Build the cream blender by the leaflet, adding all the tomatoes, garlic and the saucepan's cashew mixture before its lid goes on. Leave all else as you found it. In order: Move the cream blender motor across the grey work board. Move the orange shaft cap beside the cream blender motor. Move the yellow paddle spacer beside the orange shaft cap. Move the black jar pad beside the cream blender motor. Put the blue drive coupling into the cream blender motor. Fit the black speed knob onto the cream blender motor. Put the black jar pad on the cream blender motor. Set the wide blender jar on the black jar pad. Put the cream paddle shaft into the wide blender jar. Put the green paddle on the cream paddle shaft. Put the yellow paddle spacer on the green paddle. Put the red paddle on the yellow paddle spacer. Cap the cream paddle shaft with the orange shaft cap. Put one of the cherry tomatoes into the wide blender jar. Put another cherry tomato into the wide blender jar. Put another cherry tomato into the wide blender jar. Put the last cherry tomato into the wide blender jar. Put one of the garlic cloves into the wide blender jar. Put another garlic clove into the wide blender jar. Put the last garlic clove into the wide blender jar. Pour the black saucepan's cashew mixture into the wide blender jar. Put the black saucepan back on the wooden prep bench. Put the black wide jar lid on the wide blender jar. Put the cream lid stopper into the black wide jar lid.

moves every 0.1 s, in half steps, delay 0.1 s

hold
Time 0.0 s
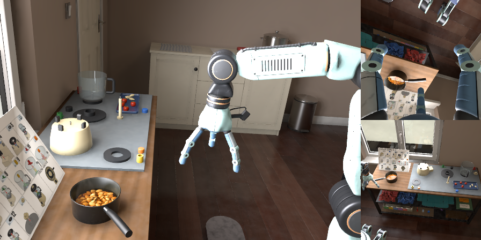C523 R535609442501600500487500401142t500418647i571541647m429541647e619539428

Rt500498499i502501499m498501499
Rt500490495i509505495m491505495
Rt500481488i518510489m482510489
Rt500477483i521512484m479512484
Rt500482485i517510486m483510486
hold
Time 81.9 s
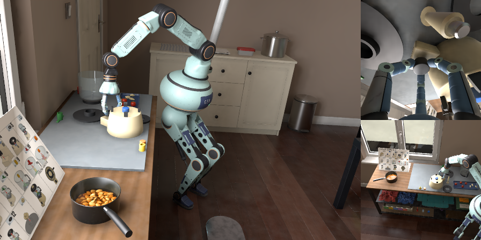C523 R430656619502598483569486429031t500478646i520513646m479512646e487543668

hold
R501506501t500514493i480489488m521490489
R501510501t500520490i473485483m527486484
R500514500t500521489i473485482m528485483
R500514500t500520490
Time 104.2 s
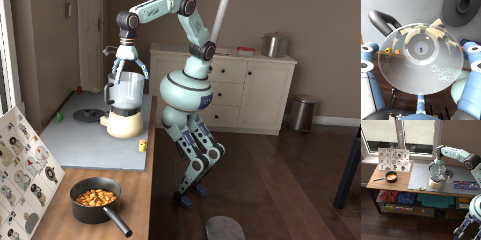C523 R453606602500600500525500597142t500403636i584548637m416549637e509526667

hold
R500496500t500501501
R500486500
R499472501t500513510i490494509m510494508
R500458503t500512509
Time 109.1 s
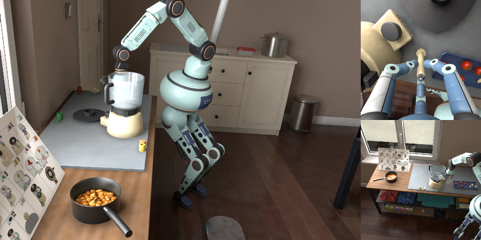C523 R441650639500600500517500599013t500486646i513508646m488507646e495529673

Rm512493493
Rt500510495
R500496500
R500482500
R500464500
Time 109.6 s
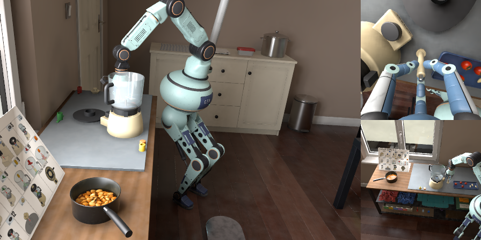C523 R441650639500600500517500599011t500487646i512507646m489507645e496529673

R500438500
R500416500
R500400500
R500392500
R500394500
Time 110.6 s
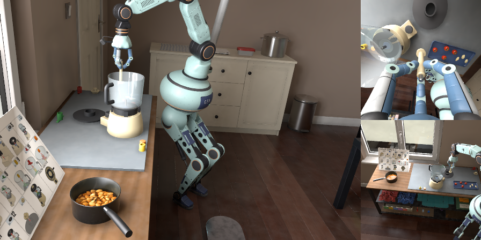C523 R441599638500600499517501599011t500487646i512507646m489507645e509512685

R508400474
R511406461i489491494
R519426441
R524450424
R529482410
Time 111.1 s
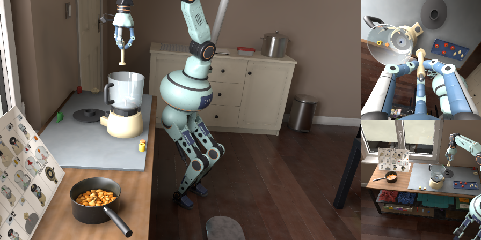C523 R445575628499600500516501599011t500487646i512507646m489507645e512512685

R532506404
R532520404
R527526416
R518538446
R509552473
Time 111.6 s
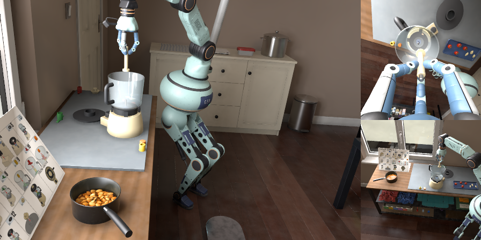C523 R453578604499600500516500599011t500487646i512507646m489507645e509522671

R504568490
R500574497
R500562500
R500542500
R501520501
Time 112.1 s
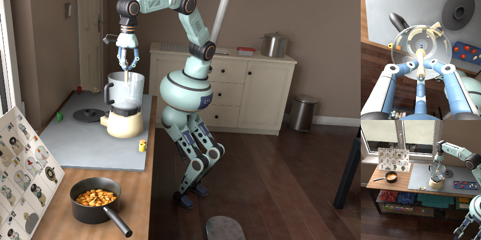C523 R453595602500600500516500599011t500487646i512507646m489507645e509524668

Ri488492492
R500500500
hold
hold
hold
hold
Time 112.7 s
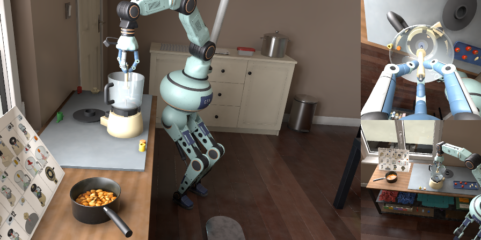C523 R453597602500600500516501599010t500487646i512507646m489507645e509525668

R499514501
R499530501
R499548501
R500556503
R500548503
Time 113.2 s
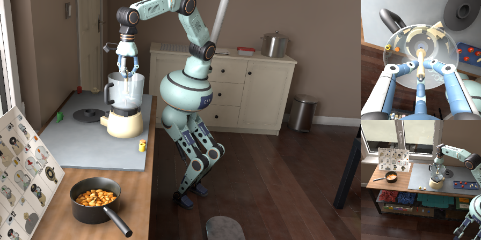C523 R453603602500600500516501599010t500487646i512507646m489507645e509525667

R499534501
R500528500
R500526500
R500524500
R500522500
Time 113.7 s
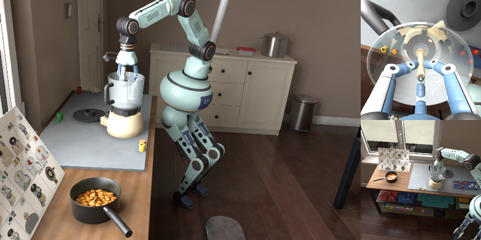C523 R453613603500600500516500599010t500487646i512507646m489507645e508527666

R500522500
R500518500
R500510500i489491493m510493494
hold
hold
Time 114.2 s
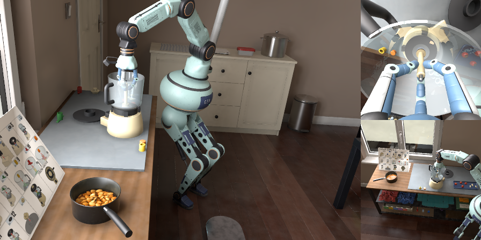C523 R453618603500600499516501599010t500487646i512507646m489506645e508528665

Rt500508496i491493495m508495496
Rt500503499i497498499m503498499
Rt500499500i501501500m499501500
Rt500497500i503502500m497502500
Rt500495500i504502500m496503500
Rt500489500i510505500m490506500
Ri508504500
Rt500494500
Ri502502501m497501501
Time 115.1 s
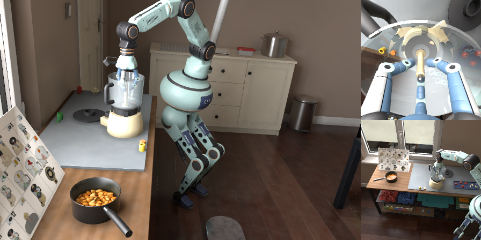C523 R453618603500600500516501599030t500476646i520511646m480512646e508528665

hold
hold
hold
R500482500
R500462500
R501438501
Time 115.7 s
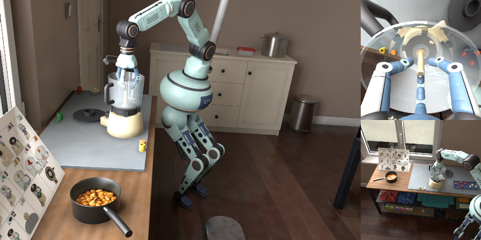C523 R453615603500600499516501599036t500474646i522513647m477513647e508528665

R500424500t500494500i505503500m495503500
R500430500501494499500t500493501i506503500
R497442500504484498500m495503500
R497448500504474498500t500497500
R494448500506468497500
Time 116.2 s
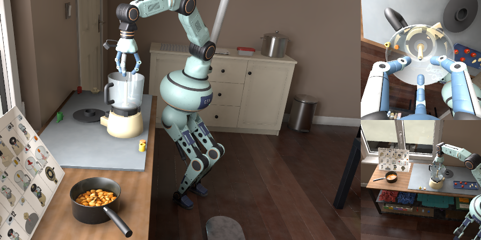C523 R453598603500600501508499600048t500468647i528516647m473516647e509525668

R490452502506464497500
R487458502506462497500
R483464503507462498500
R480472504507464498500
R477480504506464500500
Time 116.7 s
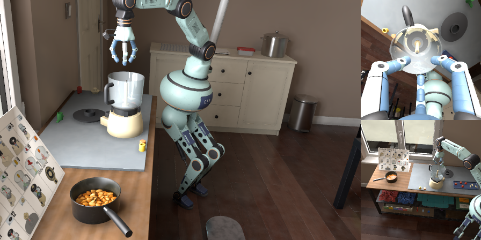C523 R450586603501600506477494597049t500467647i528516647m472516647e505529666

R473486505507464501500
R469492507507462501500
R466500507507462501500
R462508508507462501500
R461514510507464501500
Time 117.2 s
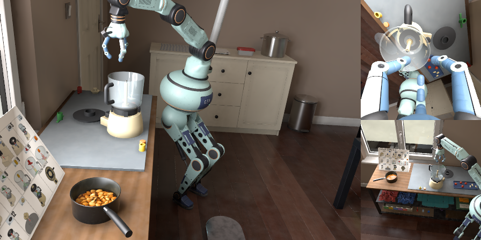C523 R442583605497599513443488581049t500467647i528516647m472516647e498538663

R456522509506464503500
R452528510506462503500
R448534512506462503500
R447540510506464503500
R445546512504464504500
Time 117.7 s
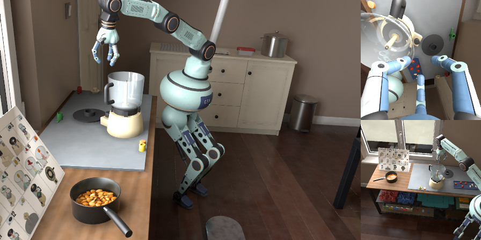C523 R428590608491598516418483555049t500467647i528516647m472516647e491547662

R445548512506464505500
R444546513504462507500
R445548512503462506500
R445548512503462506500
R445548512503464506500
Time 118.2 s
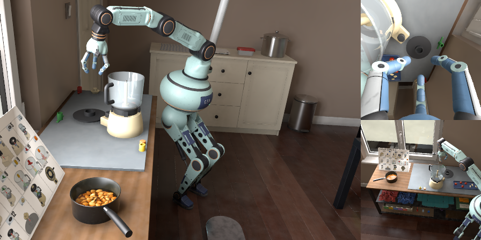C523 R413603611481597515405478523049t500467647i528516647m472516647e486552663

R442548512504464507500
R445546512503464508500
R449544510502466507500
R451542512500470506500
R444550513500470506500
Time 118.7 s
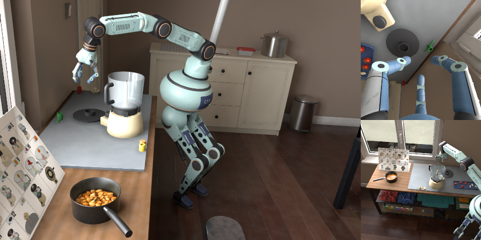C523 R399616614472595510404473490049t500467647i528516647m472516647e481556665

R438558514502466507500
R437562515502464507500
R437562515502464507500
R444560513499464507500
R450560513499462507500
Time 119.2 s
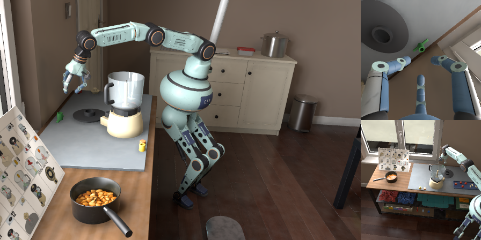C523 R384630618466594503412469463049t500467647i528516647m472516647e474566669

R457556511499462507500
R462552508497464509500
R471550508497464509500
R478548506499462507500
R483542506497464506500
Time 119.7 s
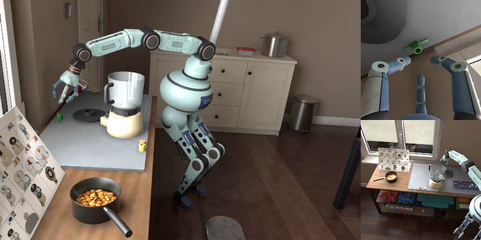C523 R372647620461591487435463434049t500467647i528516647m472516647e468573674

R489538503497470506500
R494526503499478504500
R499516501497484503500
R500508500499492501500
hold
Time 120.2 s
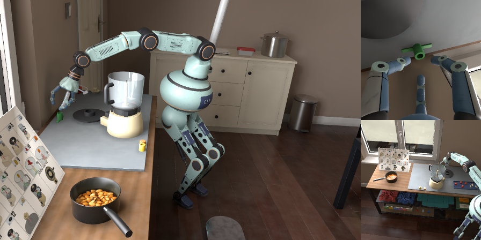C523 R370654621462590477452460422049t500467647i528516647m472516647e466574677

hold
hold
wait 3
R501512496
R500526492
R500536492
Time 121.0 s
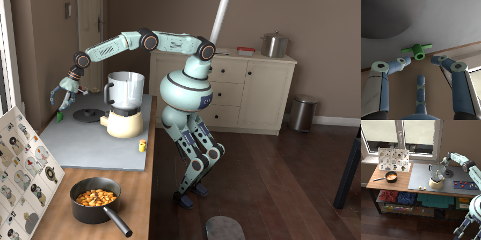C523 R370655620462590477453460422049t500467647i528516647m472516647e466575676

R500540497
R501536499
R500528500500498500500
R500516500
R500506500
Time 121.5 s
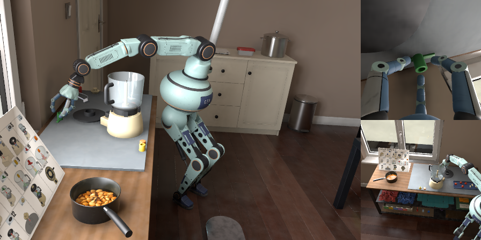C523 R370664619462590477453460421049t500467647i528516647m472516647e465583676

hold
Rt500506500i495497500m505498500
Rt500510500
Rt500505500i495497500m505497500
Rt500505500i495497500m505497500
Rt500501500i497499499m502499499
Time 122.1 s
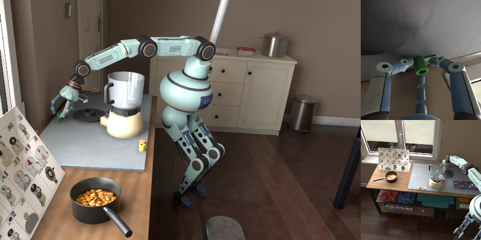C523 R370665619463590477453460421039t500474647i524514647m475514647e465584676

Rt500505499i494496498m506497498
Rt500501499i497498499m502498499
Rt500504498i494497498m505497498
Rt500501500i499500500m500500501
Rt500503500i497498499m503498499
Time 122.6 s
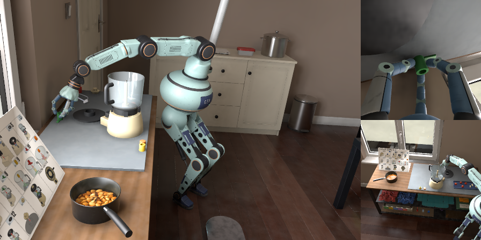C523 R370665619463590477453460421028t500478646i518510646m481511645e465584676

Ri497498499
R500500503501500499500t500503499m504498498
R502500513501500496500m503498499
R505500527504498493500i498499500m502499500
R507500542507494490500t500501500i499500500m501500500
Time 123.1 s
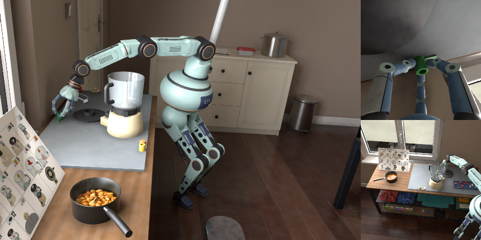C523 R370665620464590477453461421026t500479646i518510646m482511645e465584676

R509500552509494487500
R512500558509494484500t500500501i499500500m500499500
R512500558509494484500m499500500
R512500555511492485500i500499500
R512502558511492485500
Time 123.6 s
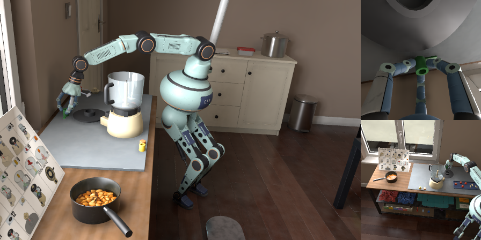C523 R373665634476595483453473416026t500479647i518511646m481511646e462579681

R512502558511494485500t500499499i501500500m501500500
R512500558511494485500
R512500558511494485500t500498500i502501500m500500501
R512502558511492485500
R509502546510494490500
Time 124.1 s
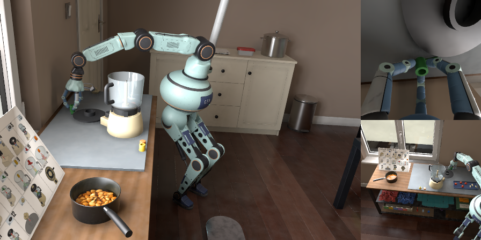C523 R377665650489599491456487411028t500478646i519511646m481511646e460577687

R505500521505498494500
hold
R500500500
R500500503
R502500510501498499500
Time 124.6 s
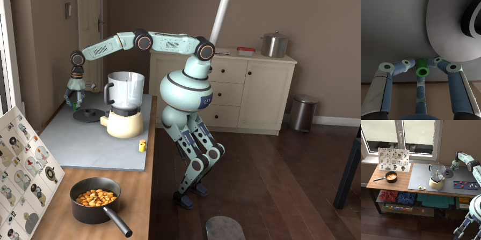C523 R378665656495600495458493410029t500477646i520511646m480511647e459578689

R503500517504498496500
R505500524505498494500
R507502525505498494500
R506500522504498496500
R503500514503498497500
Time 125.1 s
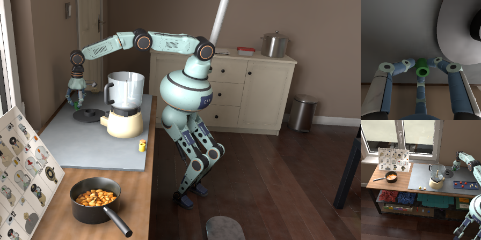C523 R379665661498600498459498409029t500477646i520511646m480511647e458578691

R500498506
R499496499
R498490496
R500488497
hold
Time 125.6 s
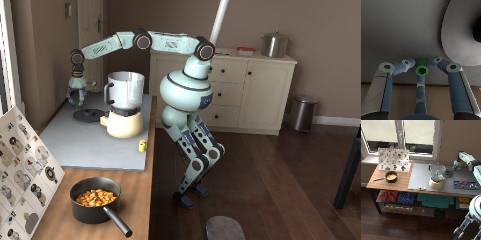C523 R379664662500600500460500408029t500477646i520511646m480511647e458578691

hold
Rt500502500i498499500m503499500
Rt500505500i496498500m504498500
hold
Rt500501500i499499500m502498499
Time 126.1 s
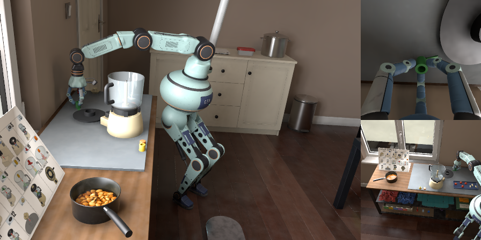C523 R379663662500600500460500408025t500480646i518510646m482510647e458577691

Rt500503498i494497497m507496496
Rt500507496i489494494m512493493
Rt500509495i487493493m513493493
Ri488494494
hold
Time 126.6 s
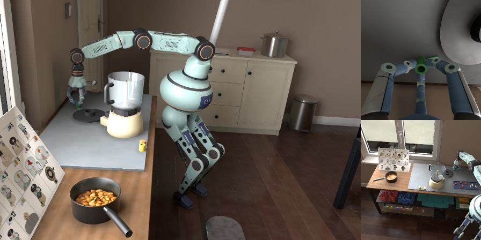C523 R379664662500600500460500408021t500482645i517509645m484509646e458577691

hold
R500482500t500508497
R500462500500498500500
R503438503500492500500
R506418503501490499500
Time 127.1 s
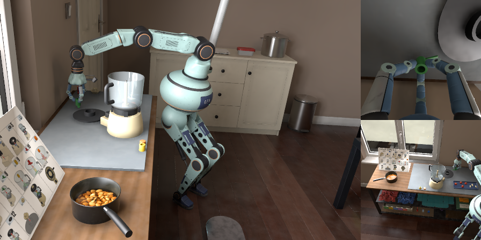C523 R379658662500600500461499408021t500482645i517509645m484509646e458574691

R510402498501488499500
R515398492500486500500
R522398485500484500500
R530400479500484500500
R540404472501484499500
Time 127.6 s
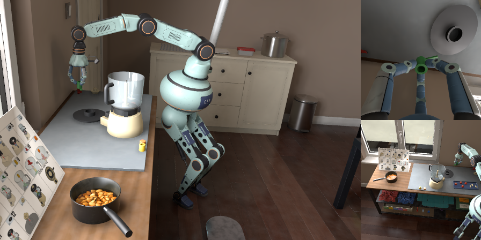C523 R384632660500600500473500404021t500482645i517509645m484509646e463557691

R545410466501484499500
R552420458500484500500
R559428451500486500500
R565436445501486499500
R569444441501484499500
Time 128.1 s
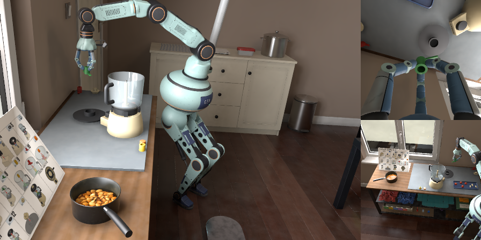C523 R396611651499600500486500401021t500482645i517509645m484509646e475540687

R573452439499486499500
R576456436499486499500
R574460438500486500500
R574462435501486499500
R575460434501488499500
